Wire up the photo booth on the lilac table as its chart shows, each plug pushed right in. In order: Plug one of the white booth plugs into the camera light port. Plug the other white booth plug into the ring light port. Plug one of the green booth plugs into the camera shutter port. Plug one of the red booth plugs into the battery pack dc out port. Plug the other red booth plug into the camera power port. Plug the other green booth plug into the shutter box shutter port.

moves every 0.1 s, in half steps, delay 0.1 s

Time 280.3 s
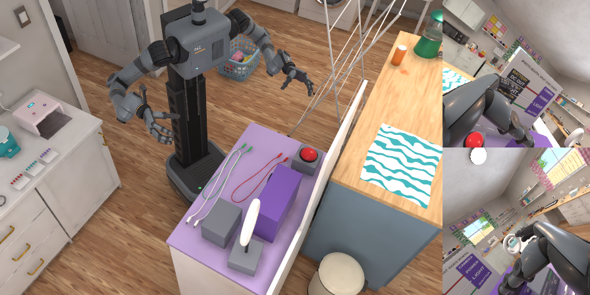C551 R460777497598516485487489401096t517487622i529606624m506607625r482607621e381811599 L592792569473516405406518530096t517513622i529394624m506393625r482393621e563817704

hold
Lm500502500
Lm500519499r501511502
Lm500544486r504542495
Li500501500m500556464r505563468
Lm500543457r504553450
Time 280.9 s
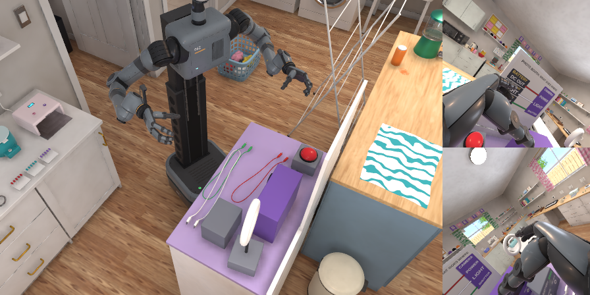C551 R460777497598516485487489401096t517487622i529606624m506607625r482607621e381811599 L592792569473516405406518530086t517513622i529394624m506425618r484420621e563817704

Lm500520468r501526455
hold
Lm500502493r500501493
Li500501501m500500495r500499495
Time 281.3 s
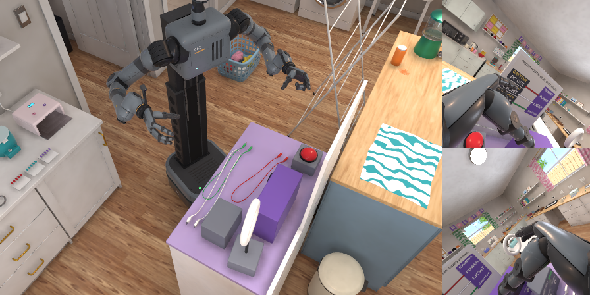C551 R460777497598516485487489401096t517487622i529606624m506607625r482607621e381811599 L592792569473516405406518530071t517513622i529395624m506456579r487461571e563817704

R504512502509500497500 L494498497500504492500t500494502i499511502r500499496
R510530505519502493500 L487494493498512477500t500489502i498517500
R515544507527502491500 L483492491497516470500t500488502i499514499
R517550509531502490500 L482494492495518469500t500489500i499510493
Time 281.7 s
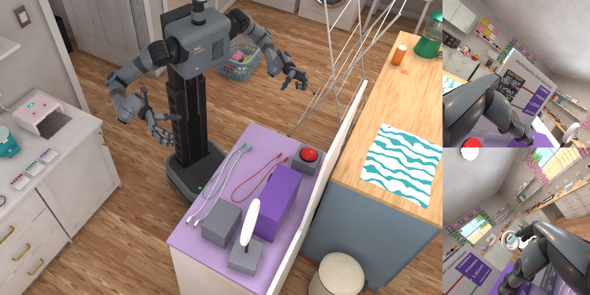C551 R462781498598514486486499401096t517487622i529606623m506607625r482607621e380810600 L590791568469518407411528535056t517505624i528409625m506456575r487460567e564816704

R518554510533504488500 L482496492495518469500t500490494i499510486
R519556512534504487500 L482498492498516469500t500491491i499511486
R518556513534504487500 L479496492498518469500t500489485i499510491
R517554515533504488500 L479496492495518469500t500489488i500503497
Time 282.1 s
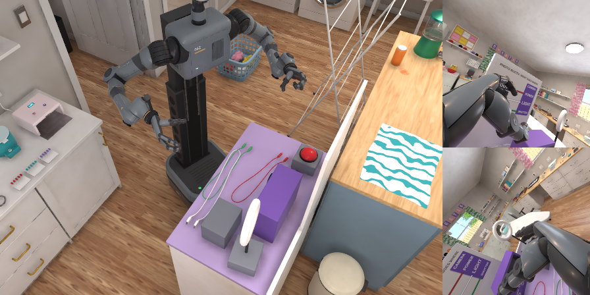C551 R466793500599508486484526405096t517487622i529606623m506607625r482607621e378806603 L586790567462525411425549545036t517492618i527423610m506456575r487460567e567815703

R517554515533504488500 L480496494495518469500t500489492i500503499
R518554516536506488500 L480496497495518469500t500499501i500504499
R516554517536506488500 L480496497495518469500t501491499i499514496m500500497r500500498
R515554519533506488500 L482496495495518469500t500499499i500501500m500501500r500501500
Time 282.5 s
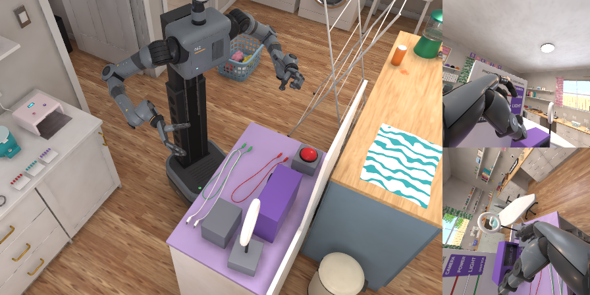C551 R470805504599503483484551416096t517487622i529606623m506607625r482607621e376803604 L581790565457531415446566552024t517482610i526428609m506456575r487460567e571812702

R516554520533506488500 L482496495495518469500t501489496i500506498m500500498r500500499
R518552522533506488500 L480496497494516470500t500501499i501494502m500500502r500500501
R518552522533508488500 L482496498494516470500
R516552523533508488500 L482496498495518469500
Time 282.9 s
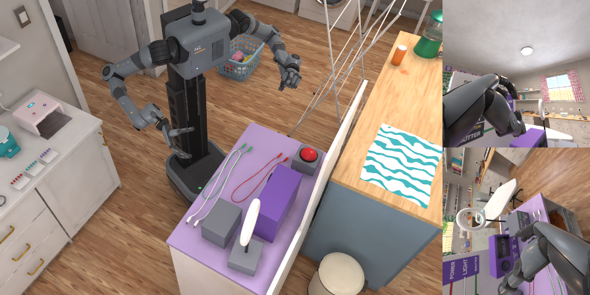C551 R473815508598498479486570430096t517487622i529606623m506607625r482607621e376803605 L577789565455538419468577554014t518475607i526433607m506456573r487460566e575810699

R518552525534508490500 L482496498494518467500
R518552527534510490500 L483496500492518469500e518494481
R519550529531510490500 L482498501494518470500e516494482
R519550529531510490500 L482498501494518470500
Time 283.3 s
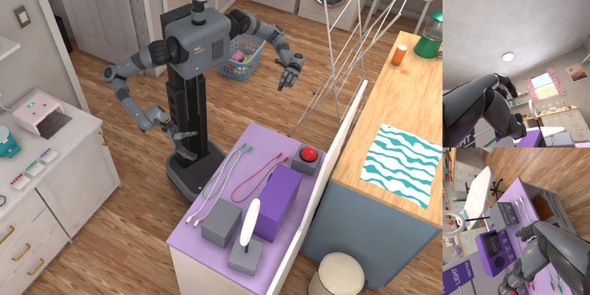C551 R477828514595496470489588454096t517487622i529606623m506607625r482607621e377805607 L573789564455546424498585553020t518479608i526429609m506456575r487460567e579808696

R519548532533512491500 L482496501494520470500
R520548533534512490500 L482496501494520470500
R520548533533512491500 L482496501494518470500
R522546535533514491500 L482498501491518470500
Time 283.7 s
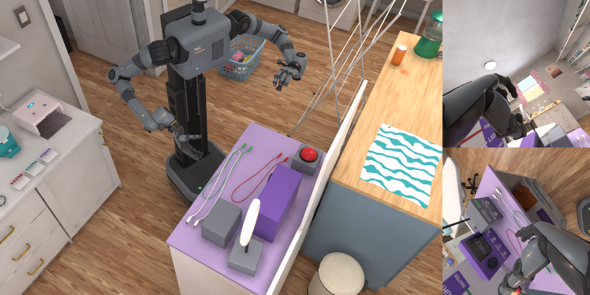C551 R481839521592497461494597478096t517487622i529606623m506607625r482607621e381810610 L568788565455553428526585547020t518479608i526429609m506456575r487460567e584805692

R522544537533514491500 L482498501491520470500
R523544539531514492500 L483496502494520470500
R522542537530516494500 L484496504494518470500
R520538536527516494500 L484498504492518471500
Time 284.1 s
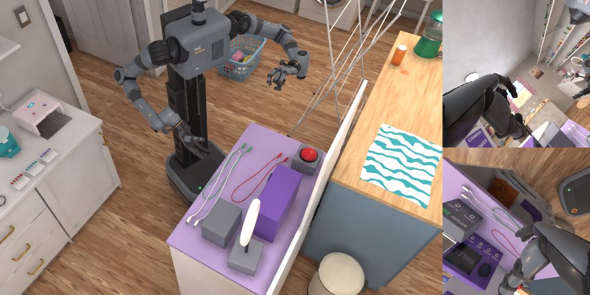C551 R485848528587501452499600500096t517487622i529606623m506607625r482607621e386814616 L565788565458558431548579538020t518479608i526429609m506456575r487460567e588801688

R513526526520510495500 L490500504494514479500
R505510511
hold
hold
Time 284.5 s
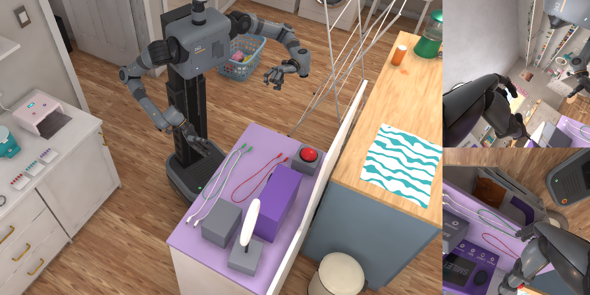C551 R488854533583505445503599514096t517487622i529606623m506607625r482607621e391817621 L563788566461562432563572529020t518479608i526429609m506456575r487460567e590798685

hold
B500500495
B500500488
B500500479
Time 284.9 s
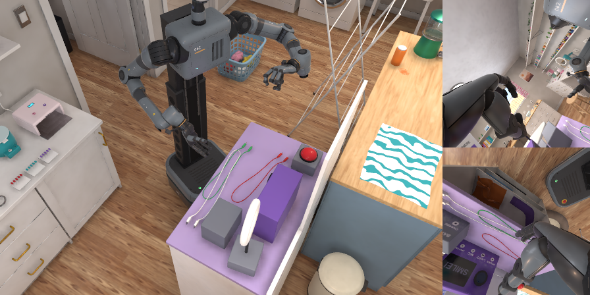C551 R488854533583505445503599514096t517487622i529606623m506607625r482607621e391817621 L563788565460562432563572529020t518479608i526429609m506456575r487460567e591798685

L497500497500502500500 B500500471
B500500463
R499500499 B500500456
B500500450
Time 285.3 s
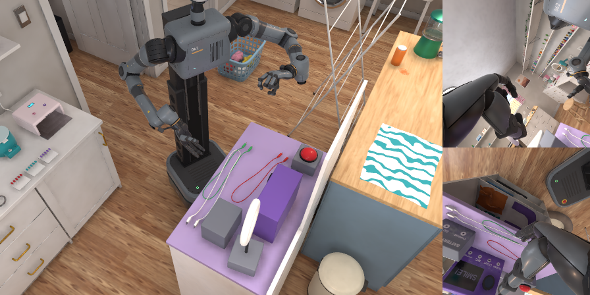C551 R477854532577505437504599513096t517487622i529606623m506607625r482607621e389817628 L554788557453562437565572522020t518479608i526429609m506456575r487460567e594799675

B500500445
B500500439
R497500500 B500500434
L499500499 B500500429
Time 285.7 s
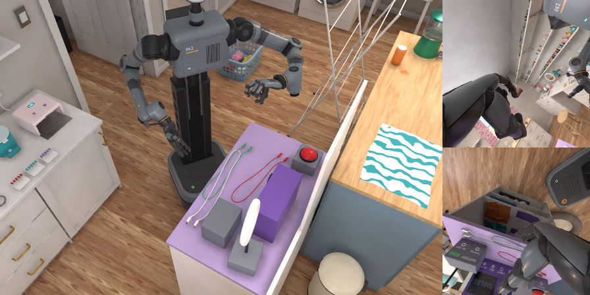C551 R457854533565505424506599513096t517487622i529606623m506607625r482607621e388817642 L538788544443562446568572511020t518479608i526429609m506456575r487460567e597799654

R499500501500502500500 B500500425
B500500421
R500500500 L499498501 B500500419
B500500418
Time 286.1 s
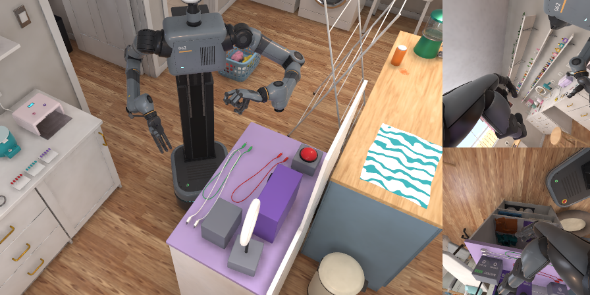C551 R432854540545505411509599511096t517487622i529606623m506607625r482607621e390817662 L513788531432562461569572495020t518479608i526429609m506456575r487460567e596799626

B500500417
B500500417
B500500418
B500500419
